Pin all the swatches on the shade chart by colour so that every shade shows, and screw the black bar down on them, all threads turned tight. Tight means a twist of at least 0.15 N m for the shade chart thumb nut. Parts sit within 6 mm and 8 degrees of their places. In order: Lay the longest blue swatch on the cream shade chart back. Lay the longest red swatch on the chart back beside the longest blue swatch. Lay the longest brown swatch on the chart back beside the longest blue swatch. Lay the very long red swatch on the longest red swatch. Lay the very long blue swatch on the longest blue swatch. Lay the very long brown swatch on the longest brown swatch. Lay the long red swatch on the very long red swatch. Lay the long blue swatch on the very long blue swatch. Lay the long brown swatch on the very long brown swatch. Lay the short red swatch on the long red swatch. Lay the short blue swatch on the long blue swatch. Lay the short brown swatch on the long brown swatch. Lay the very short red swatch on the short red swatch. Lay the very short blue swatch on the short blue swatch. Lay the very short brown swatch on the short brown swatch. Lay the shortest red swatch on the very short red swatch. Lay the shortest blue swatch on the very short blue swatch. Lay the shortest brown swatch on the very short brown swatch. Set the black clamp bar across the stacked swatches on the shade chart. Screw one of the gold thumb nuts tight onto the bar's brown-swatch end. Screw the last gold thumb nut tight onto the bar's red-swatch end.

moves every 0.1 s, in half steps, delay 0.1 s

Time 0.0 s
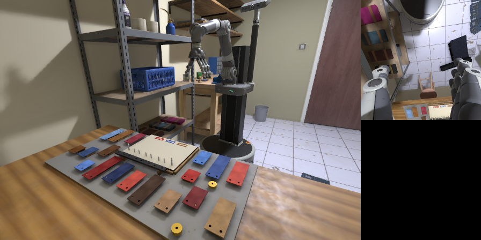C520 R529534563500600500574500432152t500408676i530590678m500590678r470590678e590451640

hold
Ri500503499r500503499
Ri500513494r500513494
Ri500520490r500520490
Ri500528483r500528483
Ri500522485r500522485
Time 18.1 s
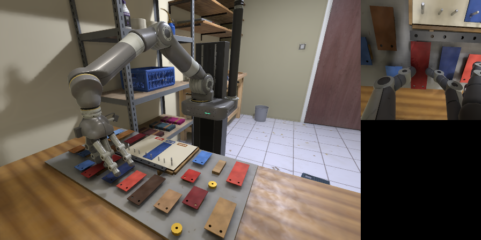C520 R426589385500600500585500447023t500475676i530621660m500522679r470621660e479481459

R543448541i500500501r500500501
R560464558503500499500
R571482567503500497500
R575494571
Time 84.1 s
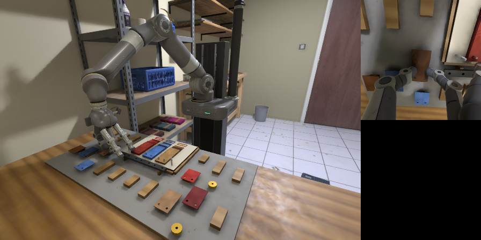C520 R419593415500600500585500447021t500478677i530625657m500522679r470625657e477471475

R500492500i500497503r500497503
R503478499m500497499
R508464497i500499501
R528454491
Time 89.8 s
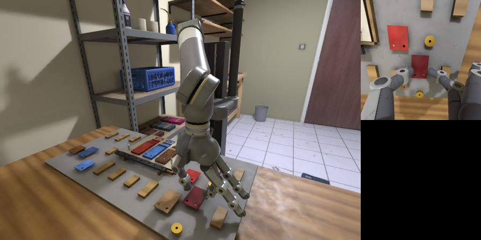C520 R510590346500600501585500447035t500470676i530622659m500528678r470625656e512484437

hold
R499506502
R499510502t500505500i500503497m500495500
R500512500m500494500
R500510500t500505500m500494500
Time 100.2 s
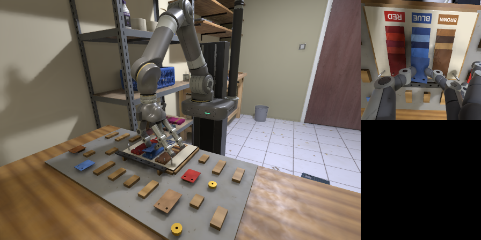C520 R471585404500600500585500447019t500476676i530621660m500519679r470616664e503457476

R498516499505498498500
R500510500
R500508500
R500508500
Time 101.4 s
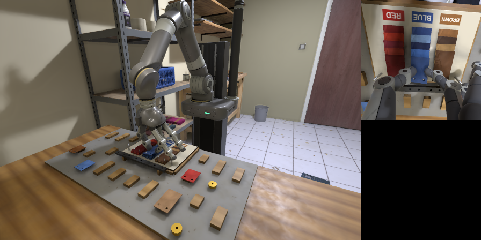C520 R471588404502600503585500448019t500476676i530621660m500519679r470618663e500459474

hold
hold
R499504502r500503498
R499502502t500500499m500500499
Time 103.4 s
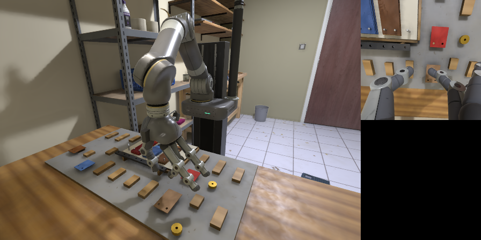C520 R487582356500600502585501447035t500470676i530625657m500528679r470623658e503478445

R517532448
R507532475
R501526492
R500514500
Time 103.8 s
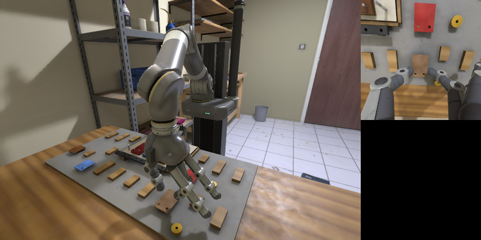C520 R491588344500600501585500447035t500470676i530625657m500528679r470623658e504488436

hold
hold
hold
R499506502
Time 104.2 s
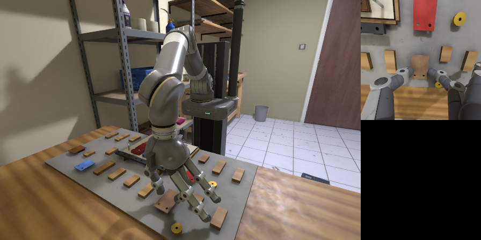C520 R491590343500600500585500447035t500470676i530625657m500528679r470623658e504489436

R500512500t500505500m500495500
R500512500t500506500m500494500
R500508500m500494500
Rt500506500m500494500
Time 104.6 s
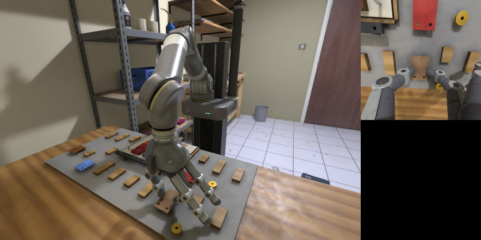C520 R491592344500600500585500447027t500474676i530625657m500524679r470623658e504489436

R500502500t500506500m500494500
Rt500501499m500498499
Rt500501499i500499501m500498498r500500499
R500496500i500498501
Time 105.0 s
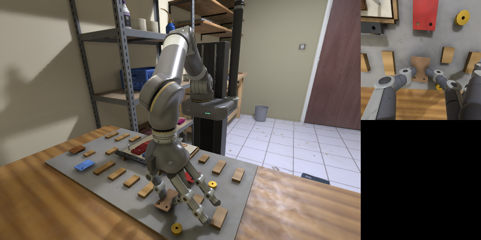C520 R491593344500600500585500447021t500477676i530625657m500521679r470623658e504489435

R500490500i500498502m500498499r500500499
R499474502i500498501r500502498
R498462510i500498502
R496452538
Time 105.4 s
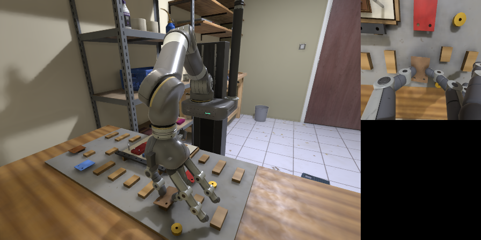C520 R490589344500600500585500447021t500477676i530622659m500521678r470618663e504488436

R492452567503500499500
R488464589
R488484600503500499500i500501499
R488494604
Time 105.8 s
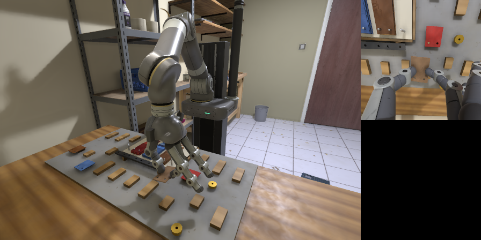C520 R489581359500600500585500447021t500477676i530621660m500521678r470618663e504476447

R487498606505500498500
R488502604i500499501
R489504598
R490506585503500499500
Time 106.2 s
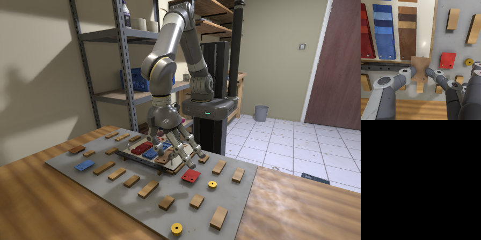C520 R486581382501600502585500447021t500477676i530622660m500521678r470618663e504463463

R492512567i500500499
R495518540
R499518517503500499500
R499512506i500500501
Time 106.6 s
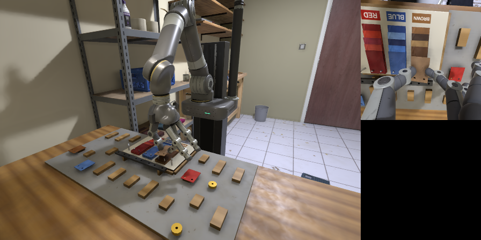C520 R485583395502600502585500447021t500477676i530621660m500521678r470618663e505458471

hold
hold
hold
R498508499503500497500
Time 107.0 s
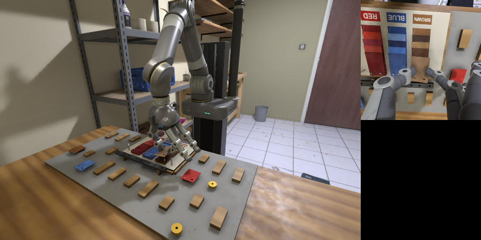C520 R485585395502600503585500447021t500477676i530620661m500521678r470618663e505458471

R498514499507498494500i500501499
R498514499506498496500
R500510500
R500510500i500499500
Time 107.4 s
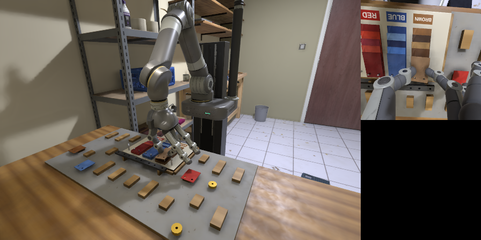C520 R484587395504600507586500448021t500477676i530621660m500521678r470618663e503461468

R500510500
R500506500
R500502500
hold
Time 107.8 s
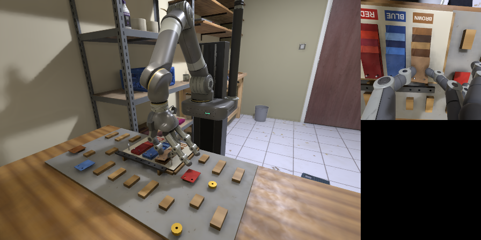C520 R484589395504600507586500448021t500477676i530619661m500521678r470618663e502461467

hold
hold
Ri500501500r500505496
R500498500t500499500i500502499m500500499
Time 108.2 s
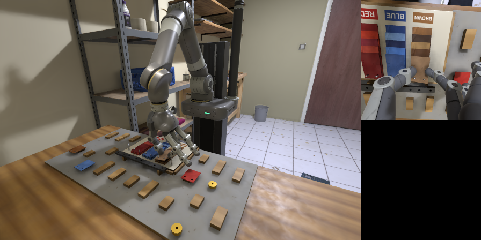C520 R484589395504600507586500448021t500477676i530620661m500521678r470618663e502461467

R500496500t500496500i500503498m500504500
R500490500t500494500i500503497m500507500r500504496
R500478500t500494500
R507466494i500502498
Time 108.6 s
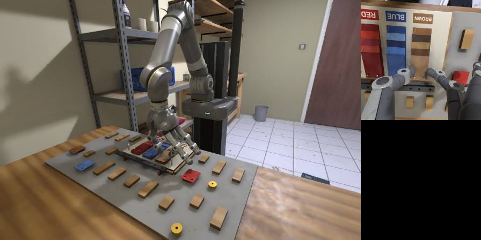C520 R484587395504600507586500448030t500473676i530623658m500526678r470622659e503461467

R529462476499500502500t500498500r500505496
R552468453497500503500r500503497
R567480438494500504500r500504497
R573494432494502504500r500501499
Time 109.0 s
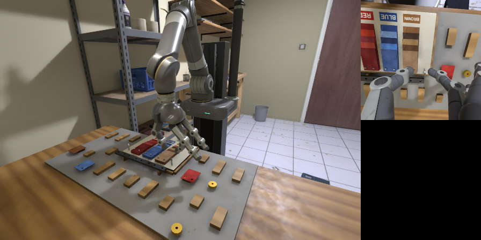C520 R492580388503600505585500448035t500470676i530625657m500528678r470624658e506459468

R573510432494502504500
R565522439495500502500
R547536455495500502500r500502498
R527544475
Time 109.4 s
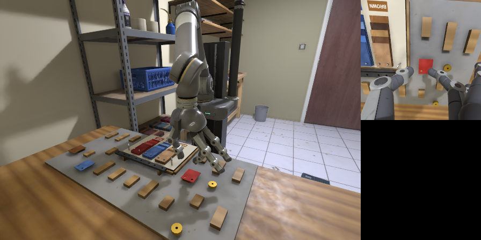C520 R507583374500600501585500447035t500470676i530625657m500528678r470622659e511463459

R511538490
R503526497
R499514502
hold
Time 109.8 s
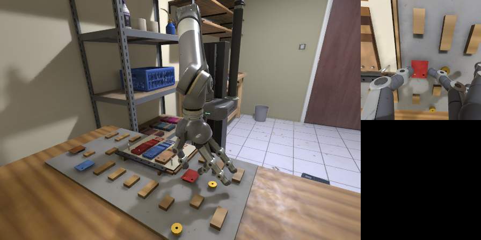C520 R509590371500600500585500447035t500470676i530625657m500528678r470622659e511467454

hold
hold
R500506500
R500512500t500504500m500496500r500502498
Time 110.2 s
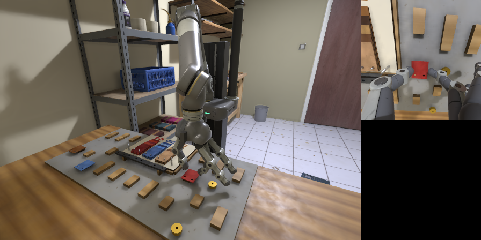C520 R509590371500600500585500447035t500470676i530625657m500528678r470622659e511467454

R500512500t500505500m500495500
R500508500t500505500
R500504500t500505500m500495500
Rt500505500m500495500
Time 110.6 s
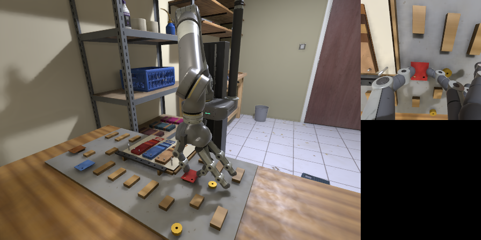C520 R509593371500600500585500447026t500474676i530625657m500524678r470622660e511468453

Rt500505500m500499500
Rt500501499i500499501m500498499
R500498500i500498502r500502498
R500490500i500497503r500501499
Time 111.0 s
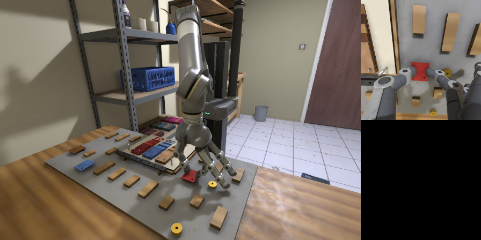C520 R509593371500600500585500447023t500477676i530624657m500523678r470622660e511468453

R497474503i500497503
R492460507
R470452524
R445454543
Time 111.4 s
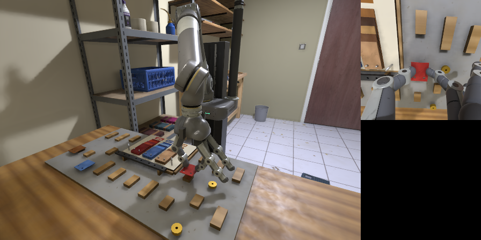C520 R508586373500600500585500447024t500476676i530622660m500523678r470620661e511466456

R423468558503500499500t500501500i500501499r500502498
R416484565
R413496566503500499500
R415498567503500499500i500499501
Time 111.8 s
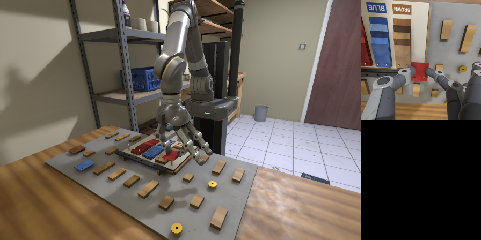C520 R491580385500600501585500447024t500476676i530622659m500523678r470619662e508460466

R415500567503500499500
R413500566503502499500
R415502567503502499500i500500499
R417504563503500499500i500501499
